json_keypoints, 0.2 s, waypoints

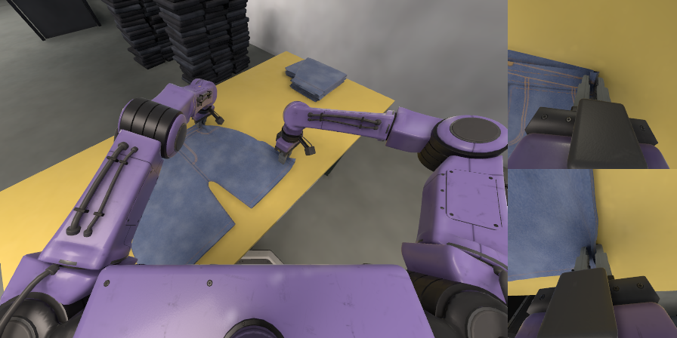R 511 -120 795, -3 4 -100, 73 -69 -5, 16. L 707 244 800, 25 34 -90, 74 -67 -5, 14. Base. Head 0 58. Camera 117 0 1343, 53 0 -85, 0 -100 0
{"right": {"points": [515.2, -124.7, 914.4, 498.2, -108.2, 795.5, 524.1, -132.6, 793.7]}, "left": {"points": [676.4, 203.0, 908.3, 719.4, 232.9, 799.0, 694.0, 256.0, 800.7]}, "base": [0.0, 0.0, 0.000], "head": [-0.002, 1.010]}

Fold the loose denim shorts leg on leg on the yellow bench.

{"right": {"points": [516.4, -125.7, 910.9, 499.9, -110.8, 792.0, 522.4, -132.0, 790.2]}, "left": {"points": [677.5, 203.2, 904.0, 718.9, 234.5, 794.7, 696.7, 254.6, 796.2]}, "base": [0.1, 0.0, 0.000]}
